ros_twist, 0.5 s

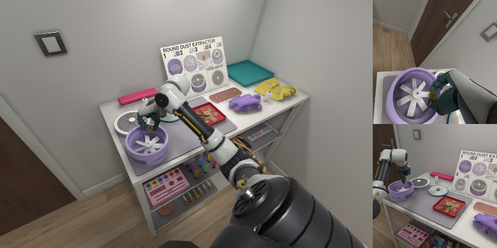R 504 -342 923, 1 -1 -100, 86 51 0, 17, tips 15 31 124, 24 62 125, 6 64 125, -10 42 56, -22 42 51. Base. Head -47 42. Camera 75 -66 1425, 47 -54 -69, -73 -68 4

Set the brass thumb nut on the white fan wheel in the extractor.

twist: {linear: {x: -0.010, y: 0.035, z: -0.034}, angular: {x: 0.00, y: 0.01, z: 0.33}}
gripper: {position: 0.002}
thumb: {thumb_x: 0.000, thumb_y: 0.000, thumb_z: 0.000}
index: {index_x: 0.000, index_y: 0.000, index_z: 0.000}
middle: {middle_x: 0.000, middle_y: 0.000, middle_z: 0.000}
ring: {ring_x: 0.000, ring_y: 0.000, ring_z: 0.000}
little: {little_x: 0.000, little_y: 0.000, little_z: 0.000}
cmd_vel: {linear: {x: 0.000, y: 0.000}, angular: {z: 0.000}}
head: {pan: 0.00, tilt: 0.00}
